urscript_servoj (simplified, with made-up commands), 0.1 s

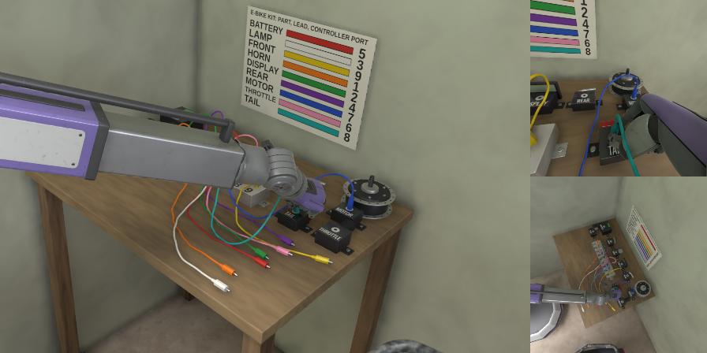R joints 16 73 217 36 -37 -5, 834 -119 49, 18 48 -86, 93 -37 -2, 0, tips 18 41 121, 16 62 122, 7 32 70, -8 29 64, -17 31 56. Torso joints 697. Base. Camera 78 -785 663, 61 63 -48, 75 -66 9
servoj([0.2822, 1.2772, 0.217, 0.6250, -0.6390, -0.0957])
rq_move(255)
set_thumb([0.018, 0.041, 0.121])
set_index([0.016, 0.062, 0.122])
set_middle([0.007, 0.032, 0.070])
set_ring([-0.008, 0.029, 0.064])
set_little([-0.017, 0.031, 0.056])
set_torso([0.697])
set_base([0.000, 0.000, 0.0000])

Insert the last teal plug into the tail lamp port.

servoj([0.2808, 1.2812, 0.220, 0.6158, -0.6463, -0.0862])
set_thumb([0.017, 0.050, 0.116])
set_index([0.018, 0.048, 0.118])
set_middle([0.007, 0.033, 0.075])
set_ring([-0.008, 0.029, 0.069])
set_little([-0.017, 0.031, 0.061])
